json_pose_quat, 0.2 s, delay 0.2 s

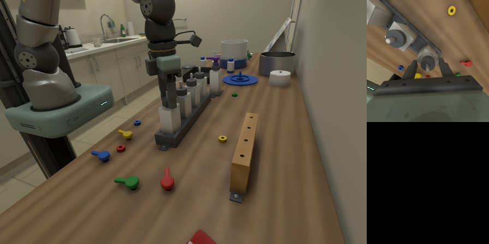R 496 14 128, 0 0 -100, 71 -70 0, 56. Base. Camera 730 -422 330, -35 80 -49, 93 37 -7
{"arm": {"position": [0.496, 0.014, 0.128], "rotation": [0.000, -0.923, -0.386, 0.000], "gripper": 0.056}, "base": [0.000, 0.000, 0.000]}

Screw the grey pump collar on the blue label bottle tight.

{"arm": {"position": [0.496, 0.014, 0.129], "rotation": [0.004, -0.647, -0.763, -0.001]}}
